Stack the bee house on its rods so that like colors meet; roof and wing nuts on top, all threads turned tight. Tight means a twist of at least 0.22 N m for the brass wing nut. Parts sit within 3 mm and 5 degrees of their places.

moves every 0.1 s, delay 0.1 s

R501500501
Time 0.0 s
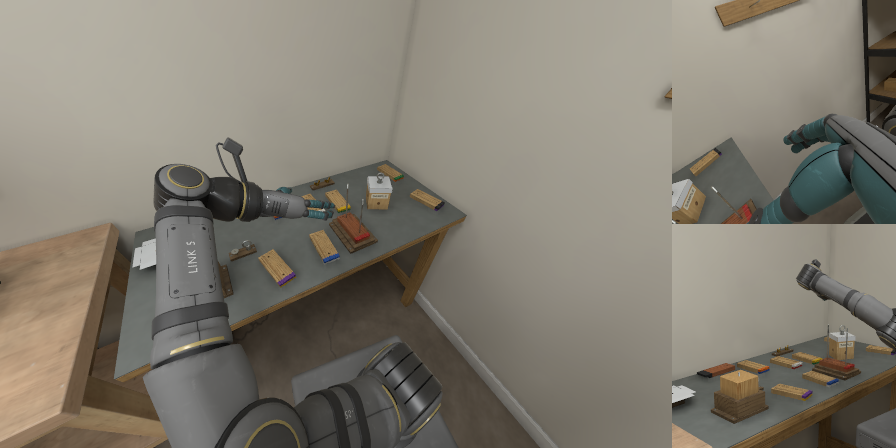C543 R483568345532549581589514457080t513490603i518589604m503590605e477571252

B501503501
B504510503
B508521505
B512532508
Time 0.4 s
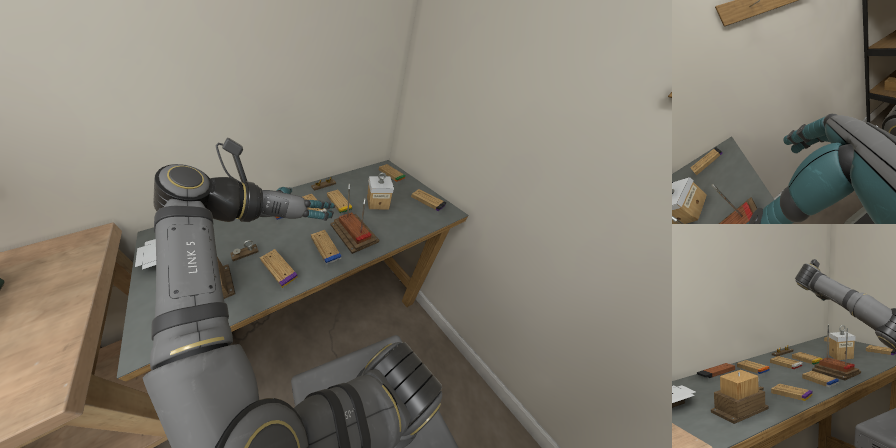C543 R483568345532549581589514457080t513490603i518589604m503590605e476571252

B515542511
B518550514
B521557516
B523563517
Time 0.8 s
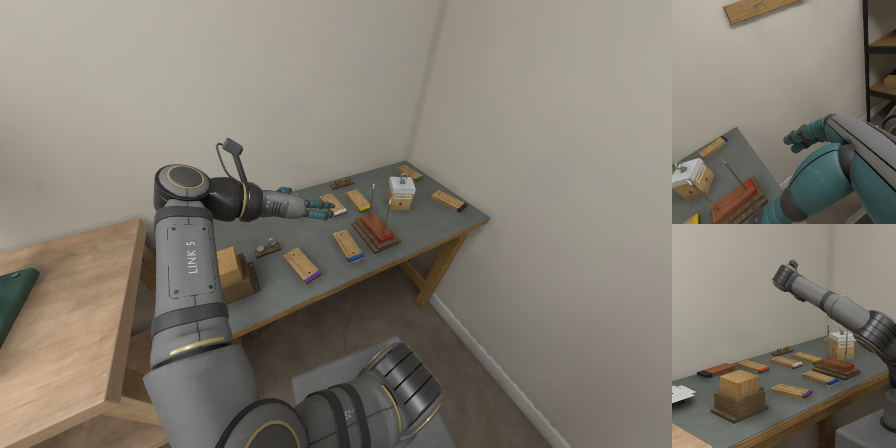C543 R483568345532549581589514457080t513490603i518589604m503590605e476571252

B524567518
B524568518
B524568518
B524566518
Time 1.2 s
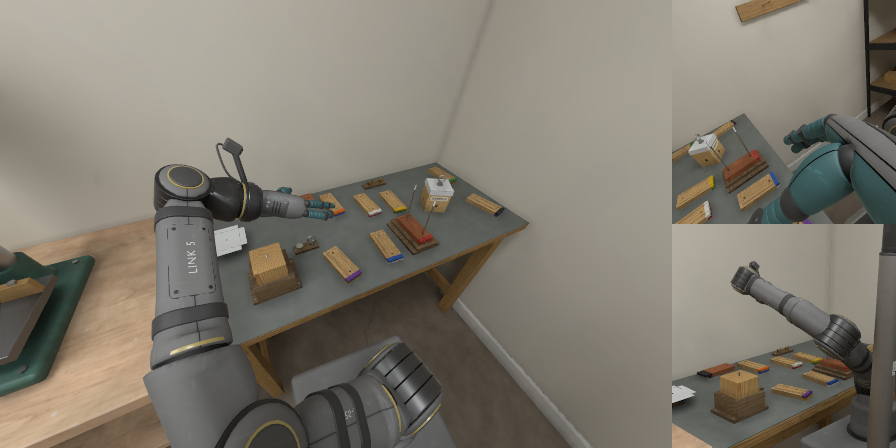C543 R483568345532549581589514457080t513490603i518589604m503590605e480571252

B523562517
B521556515
B518549513
B515541511
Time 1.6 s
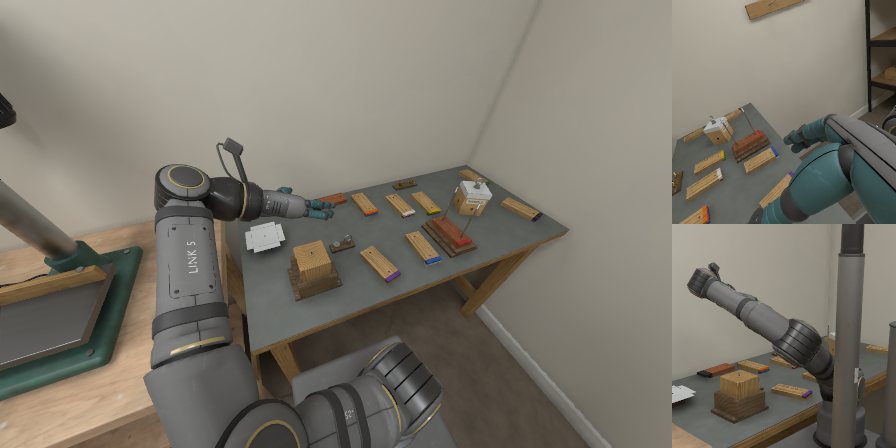C543 R483568345532549581589513457080t513490603i518589604m503590605e477571252

B511531508
B508520505
B504509503
hold
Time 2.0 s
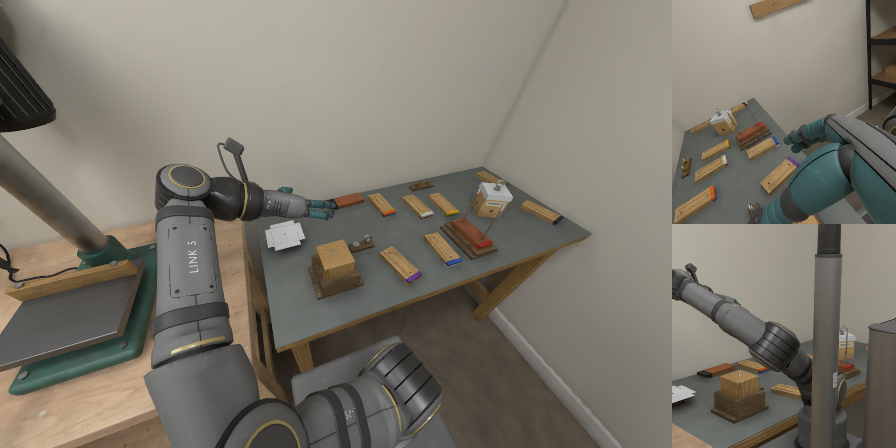C543 R483568345532549581589513457080t513490603i518589604m503590605e477570252

hold
hold
hold
hold
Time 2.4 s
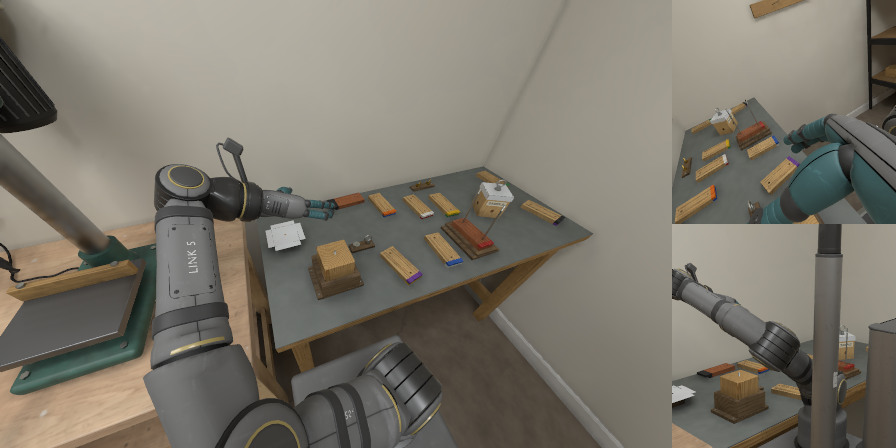C543 R483568345532549581589514457080t513490603i518589604m503590605e477571252

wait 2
R501498502500499501500
R503495504499497502500
R506489509499494504500
R509481514499491506500
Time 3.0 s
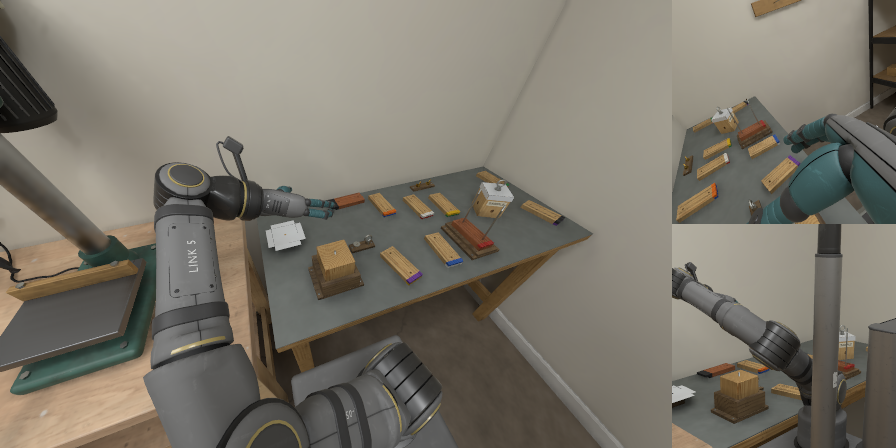C543 R483567346529550582590515459080t513490603i518589604m503590605e478569252

R514474520499487509500
R520467526498483511500
R527462533499480513500
R536460541499478514500
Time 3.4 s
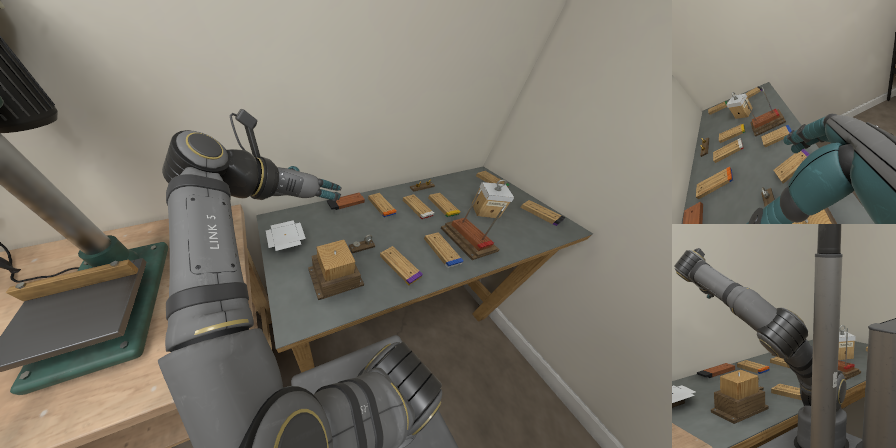C543 R489556354507554584594526476080t513490603i518589604m503590605e485562254

R546460549501477514500
R557463556502477514500
R568470564503477513500e557469533
R579482571504479511500e561473540
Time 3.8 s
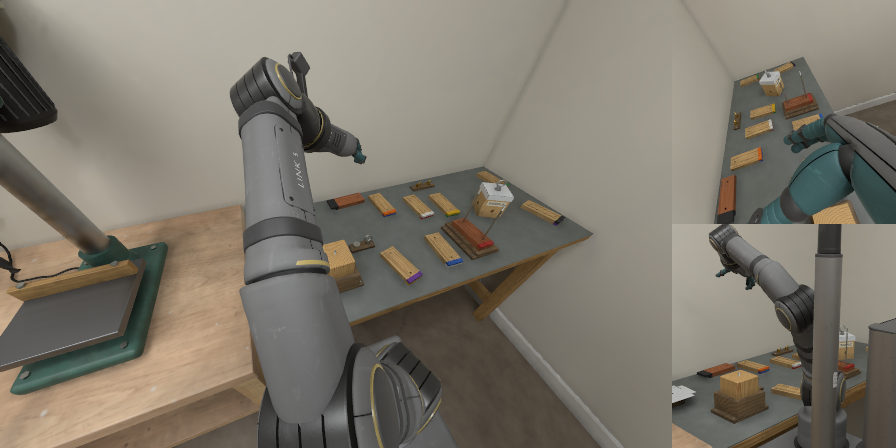C543 R505545371478552583592540500080t513490603i518589604m503590605e500551262

R589497578505481508500e563479547
R596516583504484505500e562487553
R599536585503487501500
R600556584502489497500
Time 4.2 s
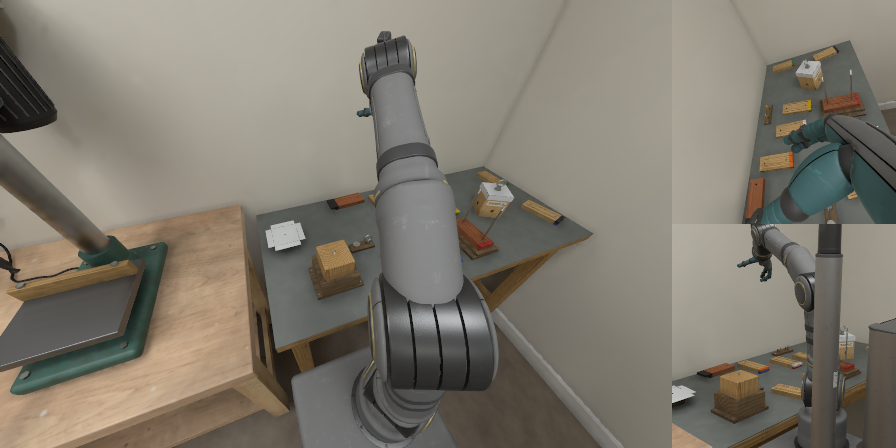C543 R529547393462547579588545516080t513490603i518589604m503590605e519545278

R597574580501491493500e550513564
R592589573499492489500e543521564
R583602564496493485500e536528563
R574609554494494481500e529533560
